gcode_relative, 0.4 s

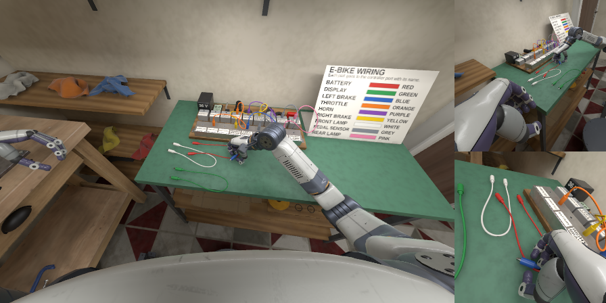R 504 -54 1, -13 18 -97, 83 56 0, 13, tips 18 27 106, 17 66 108, 7 44 74, -10 40 66, -22 39 59. L 390 479 183, -25 -49 -84, -75 64 -15, 24, tips 15 -28 124, 21 -66 125, 4 -66 125, -12 -67 122, -27 -69 109. Base. Camera 125 -4 538, 61 -3 -79, -5 -100 0

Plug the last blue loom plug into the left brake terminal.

T1 G91 G1 X0.0 Y0.0 Z0.0 A0.0 B0.0 C0.0 S5.4
T1 M100 (thumb) 0.4 5.6 -0.2
T1 M100 (index) 1.1 -4.8 0.0
T2 G91 G1 X0.0 Y0.0 Z0.0 A0.0 B0.0 C0.0 S23.4
